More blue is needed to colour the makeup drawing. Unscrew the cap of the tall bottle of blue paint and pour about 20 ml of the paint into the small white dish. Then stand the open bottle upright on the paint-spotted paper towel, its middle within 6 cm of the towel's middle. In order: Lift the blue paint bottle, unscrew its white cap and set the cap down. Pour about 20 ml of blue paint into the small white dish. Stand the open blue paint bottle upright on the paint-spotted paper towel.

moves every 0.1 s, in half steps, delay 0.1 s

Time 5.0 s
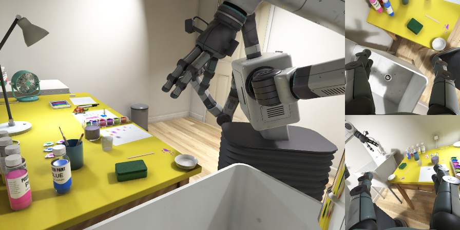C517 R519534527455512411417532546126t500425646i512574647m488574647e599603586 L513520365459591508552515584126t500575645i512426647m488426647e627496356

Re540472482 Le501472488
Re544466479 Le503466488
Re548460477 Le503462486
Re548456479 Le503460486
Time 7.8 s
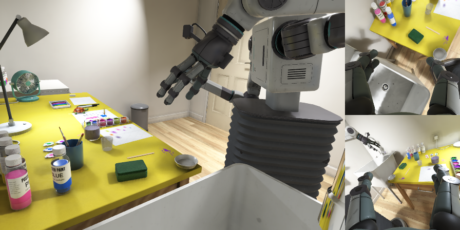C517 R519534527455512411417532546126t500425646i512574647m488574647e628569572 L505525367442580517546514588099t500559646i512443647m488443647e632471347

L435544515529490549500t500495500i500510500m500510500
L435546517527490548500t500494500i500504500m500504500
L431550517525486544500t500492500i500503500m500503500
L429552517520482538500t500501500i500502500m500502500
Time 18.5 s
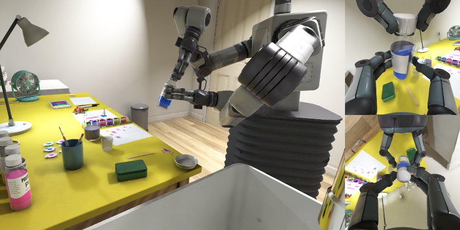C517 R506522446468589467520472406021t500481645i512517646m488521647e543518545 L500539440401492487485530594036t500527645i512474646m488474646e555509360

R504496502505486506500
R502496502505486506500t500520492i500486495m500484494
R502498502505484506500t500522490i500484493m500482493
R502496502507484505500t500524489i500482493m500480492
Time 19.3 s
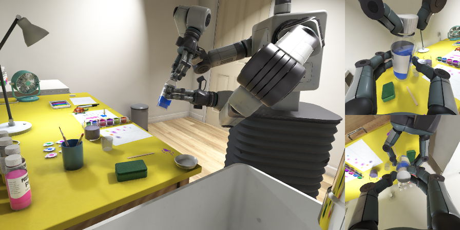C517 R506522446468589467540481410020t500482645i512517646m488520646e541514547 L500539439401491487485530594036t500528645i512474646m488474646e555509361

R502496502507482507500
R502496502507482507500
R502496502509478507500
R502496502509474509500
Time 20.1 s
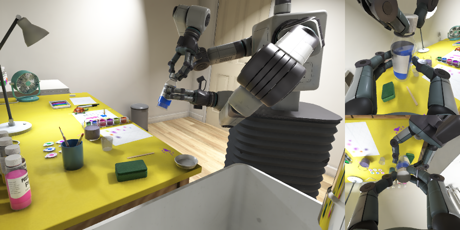C517 R506522446468589467570498428019t500482645i512516646m488520646e540510550 L500539439401491487485530594036t500527645i512474646m488474646e555509361

R504496502505486506500
hold
R502496502500498502500
hold
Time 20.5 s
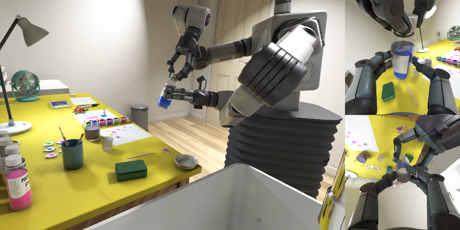C517 R506522446468589467574502433019t500482645i512516646m488520646e540509550 L500539439401492487485530594036t500527645i512474646m488474646e555508360

R502496502500498500500
R502496502504488504500
R502496502509472511500
R502496502518450520500
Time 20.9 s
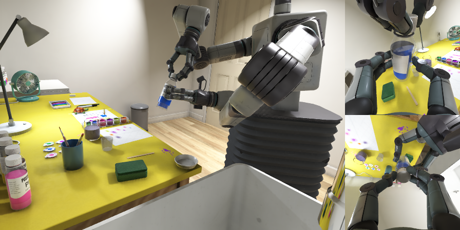C517 R506522446468589467580507440019t500482645i512516646m488520646e539508551 L500539439401492487486530594036t500527645i512474646m488474646e555508360

R502494502525430526500
R502494500531412531500
R502494500536400537500
R502494500538392540500
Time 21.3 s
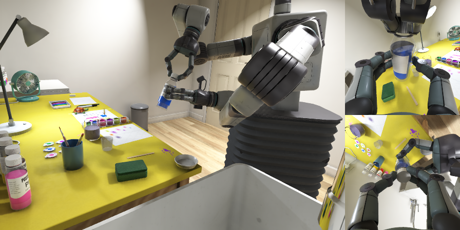C517 R506522446468589467594533498019t500482645i512516646m488520646e538502553 L500539439401492487485530594036t500527645i512474646m488474646e555508360

R502494500540392540500
R502494500538394540500e496472504
R504494500538392540500
R504496500538392540500
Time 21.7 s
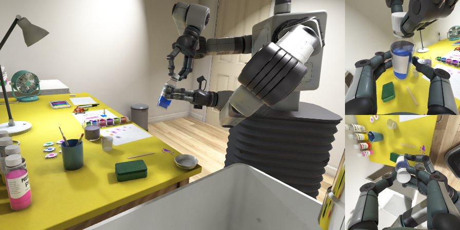C517 R506522446468589467553546572019t500482645i512516646m488520646e537495555 L500539439401492487485530594036t500527645i512474646m488474646e555508360

R504494500538392540500
R506494499538392540500
R506496499538394540500
R506496501538394540500 L502496502
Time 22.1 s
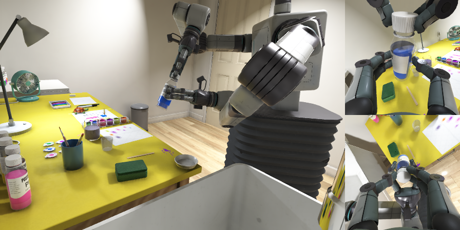C517 R506521445467589467473525593019t500482645i512516646m488520646e536488556 L500539440401492487485530594036t500527645i512474646m488474646e555508360

R506496501538394538500e500484502
R506496503538392538500
R506496503540392540500
R506496503538394540500
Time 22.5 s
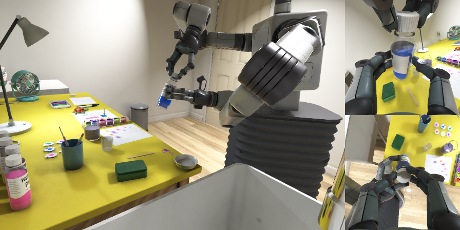C517 R507521445468589467413486548019t500482645i512516646m488520646e536483557 L500539440401492487485530594036t500527645i512474646m488474646e555508361

R506496503538394540500
R504496504538392538500
R505496506538392538500
R505494506536402537500
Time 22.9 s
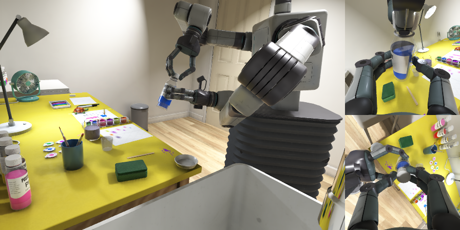C517 R507521446468589467415458469019t500482645i512516646m488520646e536479558 L500539440401492487485530594036t500527645i512474646m488474646e555508361

R505496506531418531500
R503496506523438524500
R500496504514460515500
R502498504507478507500
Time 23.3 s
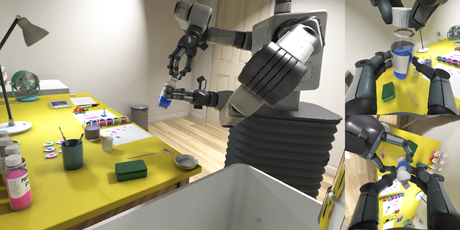C517 R507521446468589467448454428019t500482645i512516646m488520646e537477559 L500539439401492487485530594036t500527645i512474646m488474646e555508361

R502498502
hold
hold
R504492504
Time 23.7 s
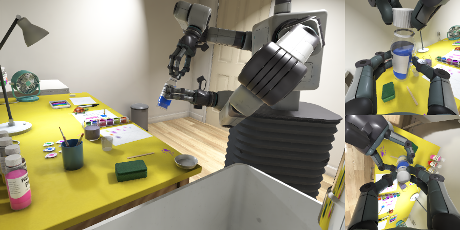C517 R507521446468589467451454426019t500482645i512516646m488520646e537477559 L500539440401492487485530594036t500527645i512474646m488474646e555508361

R507486505
R509480509
R511474511
R513470511
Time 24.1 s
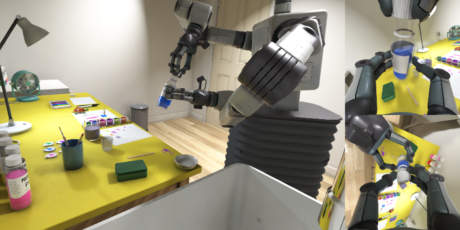C517 R508518448468589467451454426019t500482645i512516646m488520646e537475560 L500539440401492487485530594036t500527645i512474646m488474646e555508361

R513470511
R507476511502502500500
R497484514502506498500
R482492522503516492500
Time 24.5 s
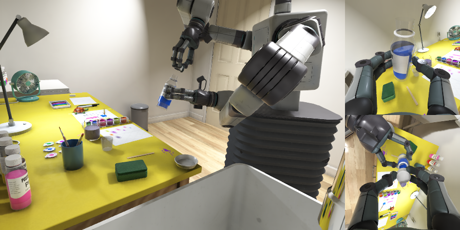C517 R509514450468589468449455426019t500482645i512516646m488520646e537473561 L500539440401492487485530594036t500527645i512474646m488474646e555508361

R465498534505524487500
R448506541506534481500
R435514549508542477500
R429524549510546477500
